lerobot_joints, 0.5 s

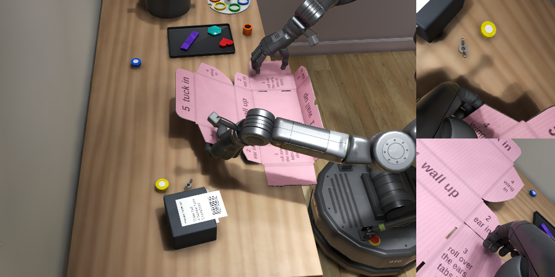R joints 47 42 -49 114 34 -81 47, 497 -175 842, 0 0 -100, 99 11 0, 72, tips 15 4 124, 21 90 125, 4 91 126, -12 91 122, -28 92 108. L joints 72 21 -52 48 72 -65 98, 713 130 889, 20 -87 -44, -41 -48 78, 32, tips 15 -23 125, 21 -70 125, 4 -70 125, -13 -71 122, -28 -73 109. Torso joints 258. Base. Camera 783 905 1836, -5 -62 -78, -100 7 0
{"right_j1.pos": 47.1, "right_j2.pos": 42.2, "right_j3.pos": -49.4, "right_j4.pos": 114.3, "right_j5.pos": 33.5, "right_j6.pos": -81.5, "right_j7.pos": 47.0, "right_grip.pos": 75, "right_thumb_x.pos": 14.7, "right_thumb_y.pos": 3.6, "right_thumb_z.pos": 124.2, "right_index_x.pos": 20.9, "right_index_y.pos": 90.2, "right_index_z.pos": 125.4, "right_middle_x.pos": 4.3, "right_middle_y.pos": 90.6, "right_middle_z.pos": 125.6, "right_ring_x.pos": -12.4, "right_ring_y.pos": 91.3, "right_ring_z.pos": 121.7, "right_little_x.pos": -27.5, "right_little_y.pos": 92.5, "right_little_z.pos": 108.0, "left_j1.pos": 71.9, "left_j2.pos": 21.3, "left_j3.pos": -52.5, "left_j4.pos": 48.0, "left_j5.pos": 72.2, "left_j6.pos": -64.9, "left_j7.pos": 97.9, "left_grip.pos": 34, "left_thumb_x.pos": 15.0, "left_thumb_y.pos": -23.1, "left_thumb_z.pos": 124.7, "left_index_x.pos": 20.8, "left_index_y.pos": -70.3, "left_index_z.pos": 125.4, "left_middle_x.pos": 3.6, "left_middle_y.pos": -70.4, "left_middle_z.pos": 125.0, "left_ring_x.pos": -12.6, "left_ring_y.pos": -70.9, "left_ring_z.pos": 121.5, "left_little_x.pos": -27.7, "left_little_y.pos": -73.0, "left_little_z.pos": 108.9, "t1.pos": 258.5, "forward.pos": 0.0, "left.pos": 0.0, "turn_left.pos": 0.0}

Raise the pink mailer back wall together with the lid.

{"right_j1.pos": 41.5, "right_j2.pos": 49.2, "right_j3.pos": -47.3, "right_j4.pos": 111.7, "right_j5.pos": 36.4, "right_j6.pos": -70.9, "right_j7.pos": 41.1, "right_grip.pos": 75, "right_thumb_x.pos": 14.8, "right_thumb_y.pos": 3.3, "right_thumb_z.pos": 124.2, "right_index_x.pos": 20.8, "right_index_y.pos": 90.4, "right_index_z.pos": 125.4, "right_middle_x.pos": 4.4, "right_middle_y.pos": 90.5, "right_middle_z.pos": 125.6, "right_ring_x.pos": -12.5, "right_ring_y.pos": 91.7, "right_ring_z.pos": 121.6, "right_little_x.pos": -27.4, "right_little_y.pos": 92.6, "right_little_z.pos": 108.3, "left_j1.pos": 71.9, "left_j2.pos": 21.2, "left_j3.pos": -52.5, "left_j4.pos": 47.8, "left_j5.pos": 72.2, "left_j6.pos": -64.8, "left_j7.pos": 97.7, "left_grip.pos": 34, "left_thumb_x.pos": 15.1, "left_thumb_y.pos": -23.1, "left_thumb_z.pos": 124.7, "left_index_x.pos": 20.8, "left_index_y.pos": -70.4, "left_index_z.pos": 125.3, "left_middle_x.pos": 3.8, "left_middle_y.pos": -69.6, "left_middle_z.pos": 124.9, "left_ring_x.pos": -12.6, "left_ring_y.pos": -70.9, "left_ring_z.pos": 121.5, "left_little_x.pos": -27.7, "left_little_y.pos": -73.0, "left_little_z.pos": 109.9, "t1.pos": 258.5, "forward.pos": 0.0, "left.pos": 0.0, "turn_left.pos": 0.0}
